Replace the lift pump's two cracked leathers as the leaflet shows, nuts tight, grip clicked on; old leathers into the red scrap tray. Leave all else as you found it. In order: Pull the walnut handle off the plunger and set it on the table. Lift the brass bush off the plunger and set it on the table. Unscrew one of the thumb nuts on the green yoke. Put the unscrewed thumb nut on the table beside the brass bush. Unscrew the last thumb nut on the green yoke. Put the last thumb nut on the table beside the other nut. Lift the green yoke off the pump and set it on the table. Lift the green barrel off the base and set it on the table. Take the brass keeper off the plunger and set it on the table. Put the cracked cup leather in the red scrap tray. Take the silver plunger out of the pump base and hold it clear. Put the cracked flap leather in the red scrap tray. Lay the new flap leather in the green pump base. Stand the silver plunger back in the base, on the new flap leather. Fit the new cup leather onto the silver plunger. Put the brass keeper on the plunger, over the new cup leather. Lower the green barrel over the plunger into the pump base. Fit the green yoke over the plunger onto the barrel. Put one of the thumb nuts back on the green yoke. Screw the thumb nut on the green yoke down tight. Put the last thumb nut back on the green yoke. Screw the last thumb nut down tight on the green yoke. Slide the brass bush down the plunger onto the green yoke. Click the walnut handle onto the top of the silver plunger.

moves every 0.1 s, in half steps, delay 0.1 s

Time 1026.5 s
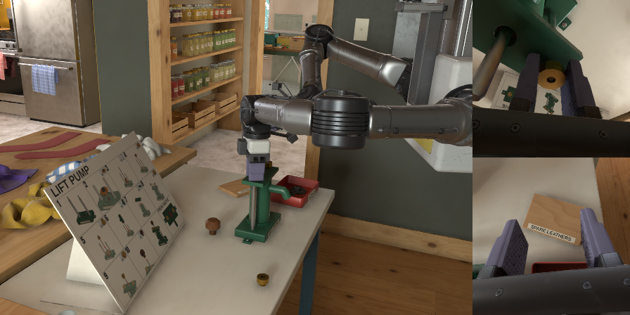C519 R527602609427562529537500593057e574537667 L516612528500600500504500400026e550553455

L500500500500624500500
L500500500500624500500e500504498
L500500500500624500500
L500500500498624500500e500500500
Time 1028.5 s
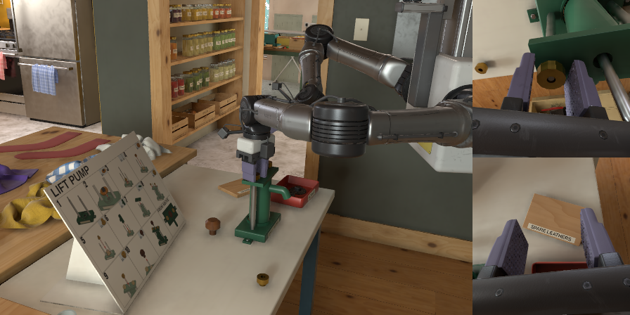C519 R527602609427562529537500593057e574537667 L515612528500600500567500574035e550556455

L500500500500490500500
L500500500500450500500
L500500500500406500500
L500500500500384500500e500492502
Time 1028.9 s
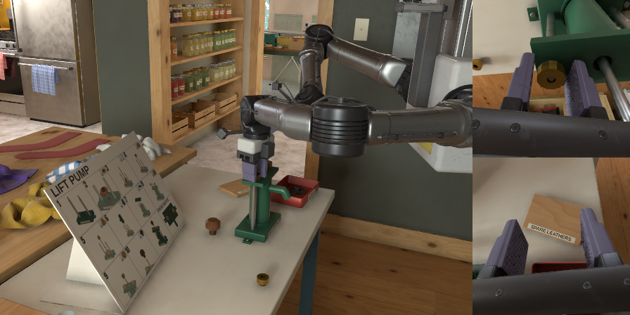C519 R527602609427562529537500593057e574537667 L515612528500600500556500583035e550557455

L500500500500380500500
L500498500500378500500
L502500500500378500500e500498500
L502502500500378500500
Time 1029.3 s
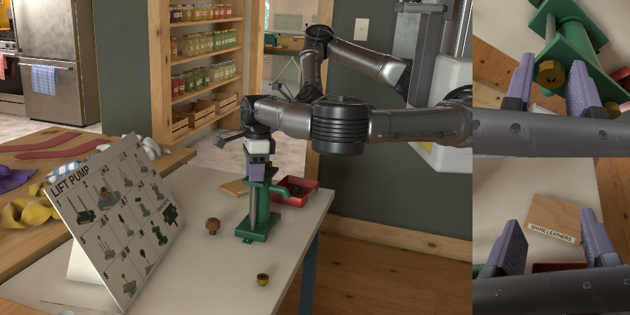C519 R527602609427562529537500593057e574537667 L515612528500600500474500597035e550556455

L500500500500378500500e500494502
L500502500500378500500
L500500500500378500500
L500500500500378500500e500494502
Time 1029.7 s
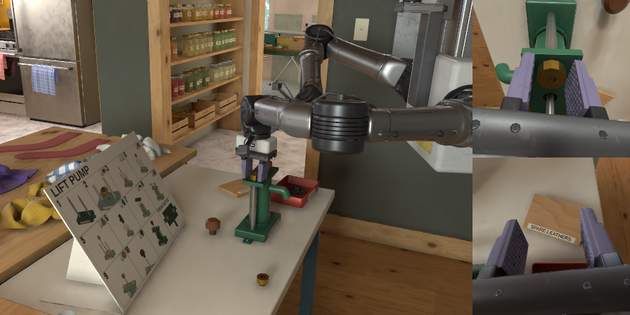C519 R527602609427562529537500593057e574537667 L516612528500600500409500541035e550555455

L498500500500378500500
L498498500502378500500
L500500500502378500500e500492502
L502500500500378500500
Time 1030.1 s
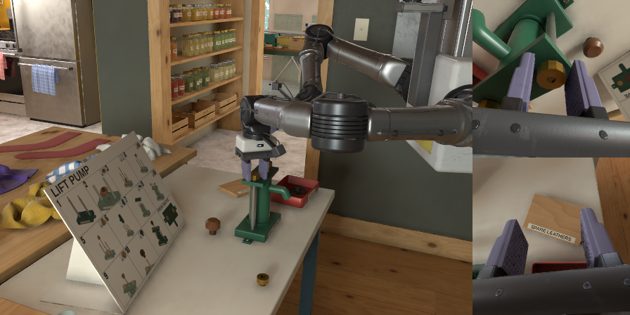C519 R527602609427562529537500593057e574537667 L515612528500600500410500456035e550555455

L500500500500378500500
L500500500500378500500
L500500500500378500500e500494502
L500500500502378500500
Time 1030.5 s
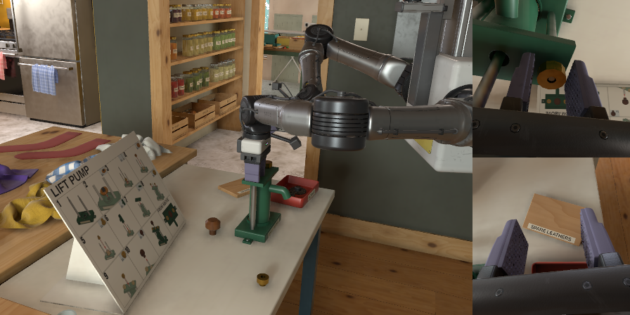C519 R527602609427562529537500593057e574537667 L515612528500600500477500403035e550554455

L500500500502378500500e500492502
L500500500500378500500
L500498500500378500500
L500500500500378500500e500494502
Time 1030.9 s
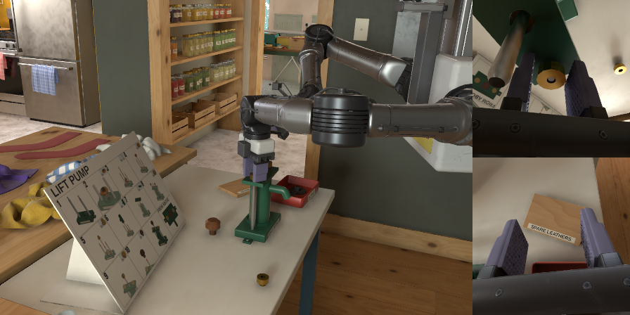C519 R527602609427562529537500593057e574537667 L515612528500600500561500421035e550552456

L500500500500386500465
L500500500500418500500
L500500500502454500500
L500500500502482500500
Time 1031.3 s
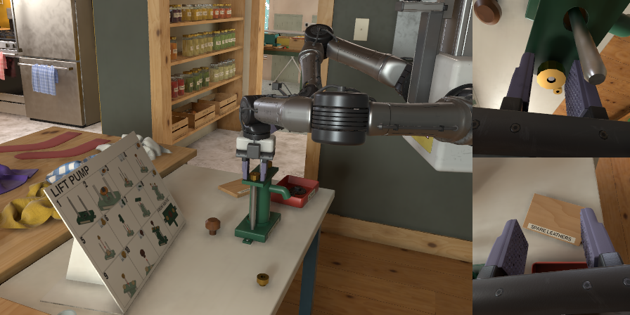C519 R527602609427562529537500593057e574537667 L515612528500600500599500485035e550552456

hold
hold
hold
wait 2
L500500500500546500500e499494504
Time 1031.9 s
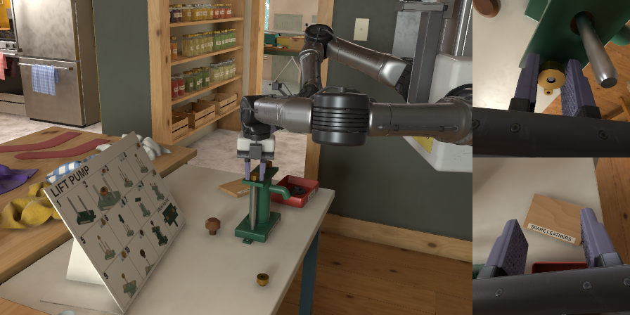C519 R527602609427562529537500593057e574537667 L515612528500600500600500493026e550552455

L500500500498592502500
L500500500498614502500
L500500500500614500500
L500500500500614498500e500504498
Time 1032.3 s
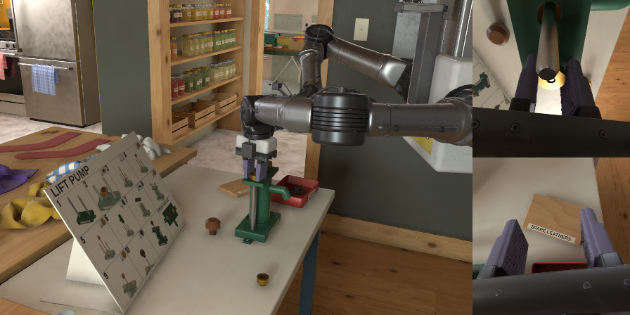C519 R527602609427562529537500593057e574537667 L516612528500600500577500436025e550552456

L500500500500616498500
L500500500500616500500
L500500500498616500500e500502500
L500500500498614500500
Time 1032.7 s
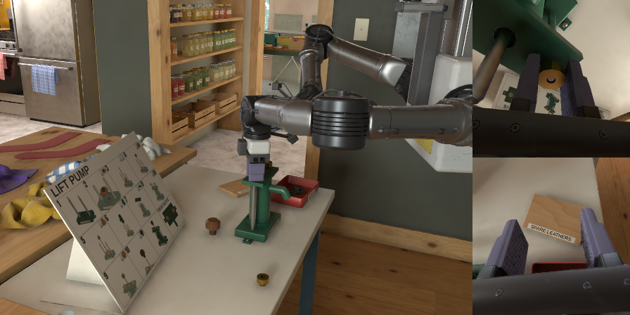C519 R527602609427562529537500593057e574537667 L516612528500600500504500400025e550553455

L500500500498614500500
L500500500498616500500e500500500
L500500500498616500500
L500500502498616500500
